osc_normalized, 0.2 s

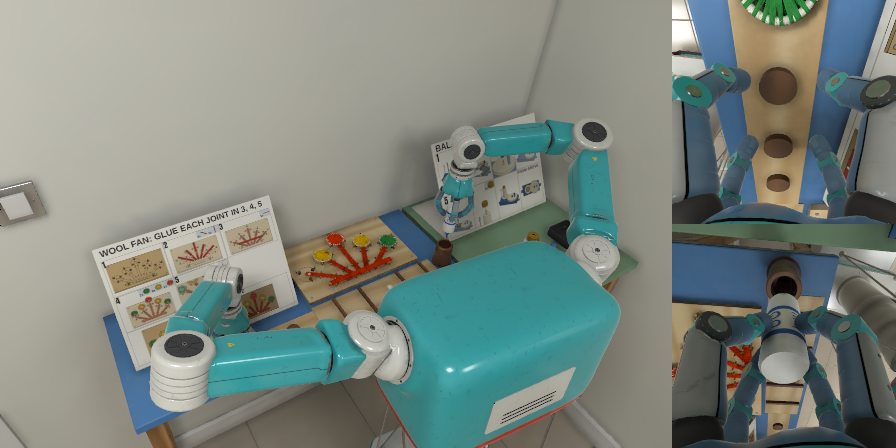R 400 -173 983, 0 0 -100, -83 56 0, 27, tips 0 -20 123, 20 0 123, 0 19 123, -20 0 123. L 319 462 846, 1 -1 -100, 61 79 0, 67, tips 0 40 123, 40 0 123, 0 -40 123, -40 0 123. Base. Camera -418 555 1834, 69 -32 -65, -41 -91 2

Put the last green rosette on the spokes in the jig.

[-0.002, 0.000, 0.001, 0.000, 0.000, 0.000, 0.81, 0.000, 0.000, 0.000, 0.000, 0.000, 0.000, 0.000, 0.000, 0.000, 0.000, 0.000, 0.000, -0.048, 0.286, -0.015, -0.007, 0.000, 0.009, -0.07, 0.000, 0.000, 0.000, 0.000, 0.000, 0.000, 0.000, 0.000, 0.000, 0.000, 0.000, 0.000, 0.000, 0.000, 0.000]
